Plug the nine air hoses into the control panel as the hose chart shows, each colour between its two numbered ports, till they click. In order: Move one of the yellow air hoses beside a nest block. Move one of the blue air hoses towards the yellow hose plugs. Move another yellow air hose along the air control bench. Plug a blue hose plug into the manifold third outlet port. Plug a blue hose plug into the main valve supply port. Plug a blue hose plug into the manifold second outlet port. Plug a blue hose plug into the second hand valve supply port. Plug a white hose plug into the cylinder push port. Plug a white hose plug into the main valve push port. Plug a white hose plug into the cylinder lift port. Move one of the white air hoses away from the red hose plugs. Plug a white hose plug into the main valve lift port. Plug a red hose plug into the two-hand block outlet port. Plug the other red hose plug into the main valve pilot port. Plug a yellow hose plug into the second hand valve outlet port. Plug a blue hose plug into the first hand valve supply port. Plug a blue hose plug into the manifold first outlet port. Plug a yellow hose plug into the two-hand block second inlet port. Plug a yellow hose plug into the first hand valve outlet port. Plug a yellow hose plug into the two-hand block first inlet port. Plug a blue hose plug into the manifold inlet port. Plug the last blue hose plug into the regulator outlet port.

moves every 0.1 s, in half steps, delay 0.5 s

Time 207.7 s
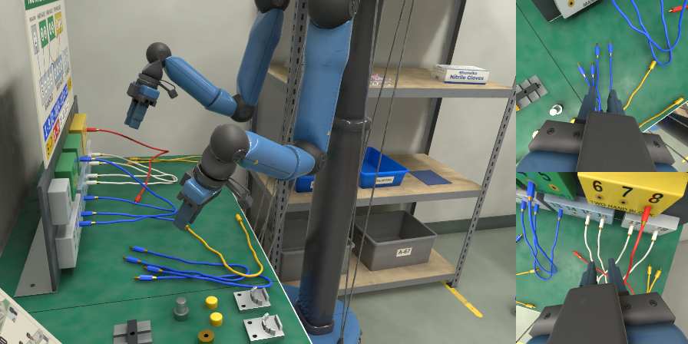C523 R411601557469591471432500574024e493590597 L469618448459589520543500590024e539592495

R520554461500464500507
R520554461500464500500
R520558461500466500500
R519568462500466500500
R516574472500474500500
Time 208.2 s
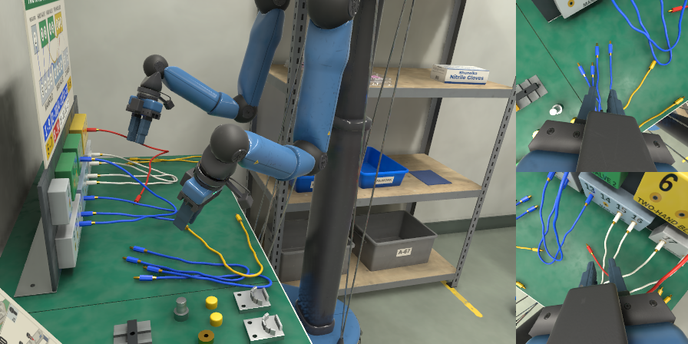C523 R416611546481591463411500546030e495590596 L469618448459589520543500590024e539592495

R507572487498488501500
R503556498498498501503
R501530502500500500500
R501512502
R498502501
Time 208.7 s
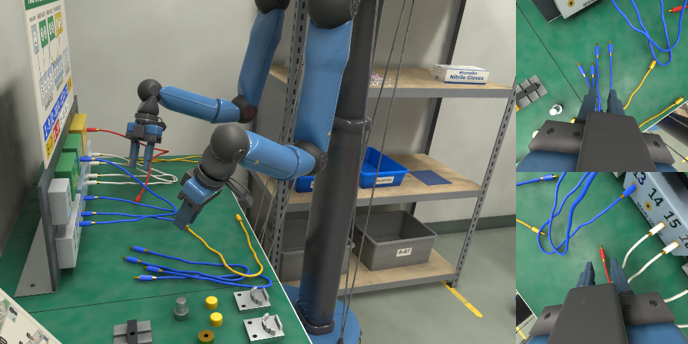C523 R422629535494591459401500514031e495590595 L469618448459589520543500590024e539592495

hold
hold
hold
hold
hold
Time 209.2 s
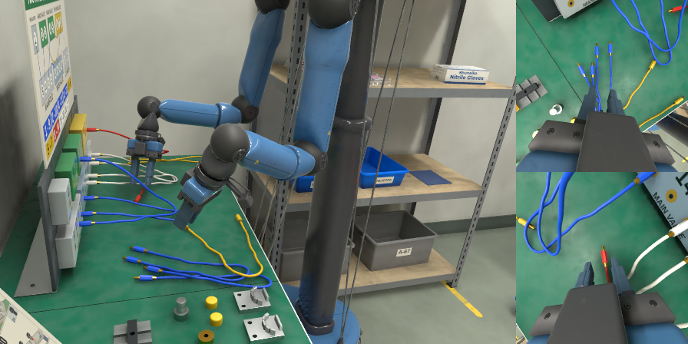C523 R422639534496591458401500511034e496590595 L469618448459589520543500590024e539592495

R500504497506500501490
R499510496512500498500
R497516492519500498500
R493522491524500499500
R495526491522500498500
R497528492516500498500
R498526494
R501524494503500500500
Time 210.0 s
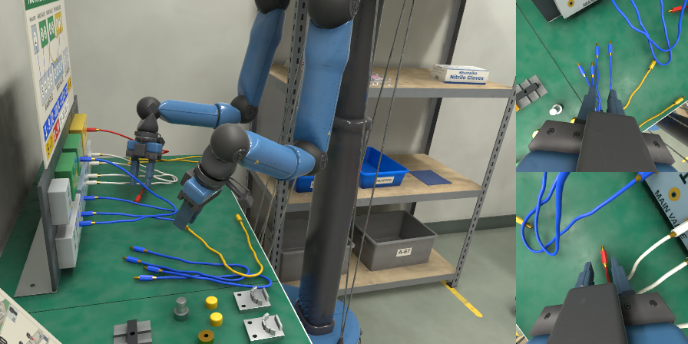C523 R422640534496592462401500511029e495590594 L469618448459589520543500590024e539592495

R502514499
hold
hold
R500500500500500500476
hold
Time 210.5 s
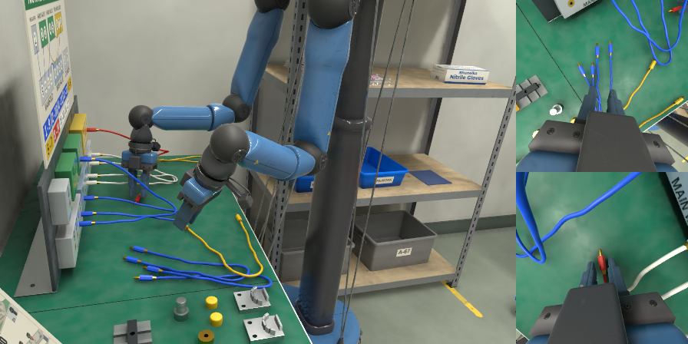C523 R421647531498597478401500511024e489588588 L469618447459589520543500590024e539592495

hold
hold
hold
hold
R500494500
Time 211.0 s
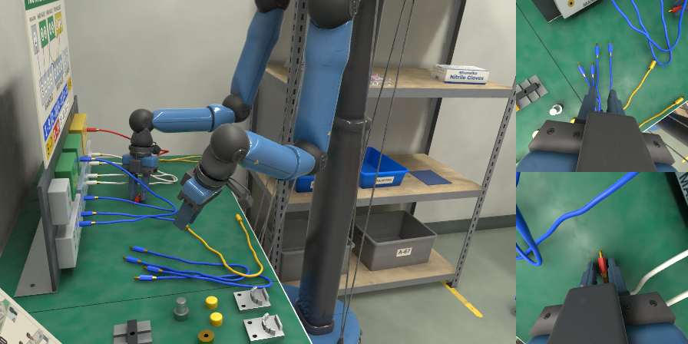C523 R421649531497598478401500511023e489588588 L469618448459589520543500590024e539592495

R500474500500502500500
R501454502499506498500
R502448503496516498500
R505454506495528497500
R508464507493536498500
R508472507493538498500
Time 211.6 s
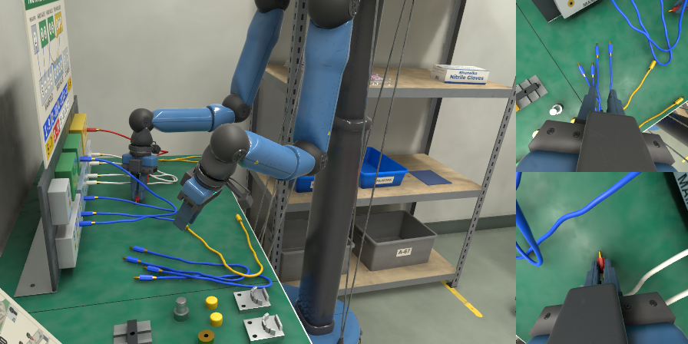C523 R421648531497598478401500511012e489588588 L469618448459589520543500590024e539592495

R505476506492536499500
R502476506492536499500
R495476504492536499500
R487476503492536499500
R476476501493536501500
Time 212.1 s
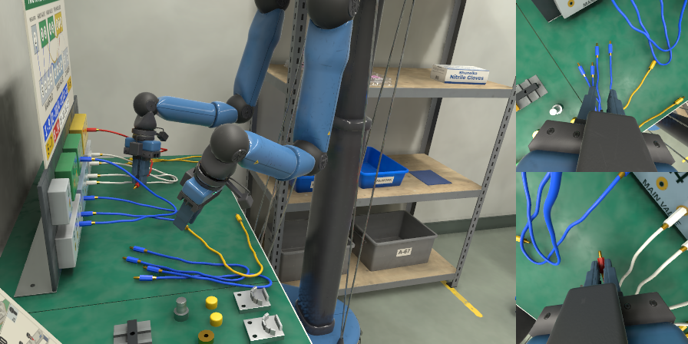C523 R422636533493597475406502534012e492589590 L469618448459589520543500590024e539592495

R469476499491536502500
R462476497491536502500
R453476496492536503500
R448474495492538503500
R445476495492538503500
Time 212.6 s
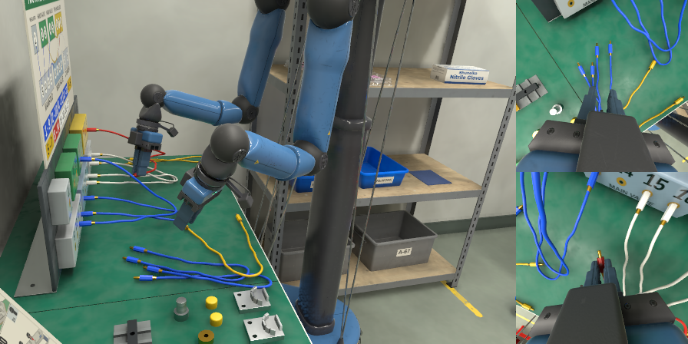C523 R421630534485594471423507564012e496590593 L469618448459589520543500590024e539592495

R444480491492536503500
R448492483495534504500
R463526463495526504500
R484560444497514502500
R497568441
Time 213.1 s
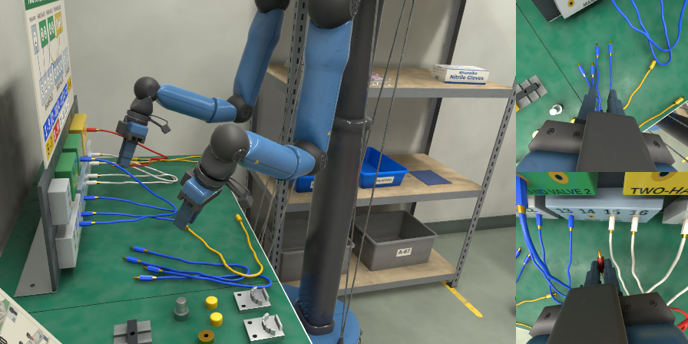C523 R408623533472592472450511586012e491589590 L469618448459589520543500590024e539592495

R499558450
R499536470
R497514487500500500500
R498504497
hold
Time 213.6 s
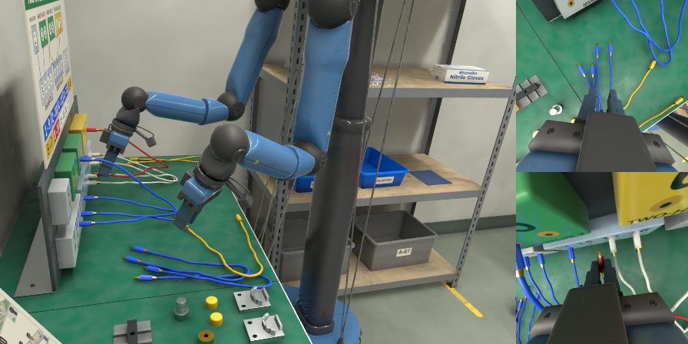C523 R398630523464590476471514595012e484586584 L469618448459589520543500590024e539592495

hold
hold
hold
R502500499501500494500
R502502499503500488500
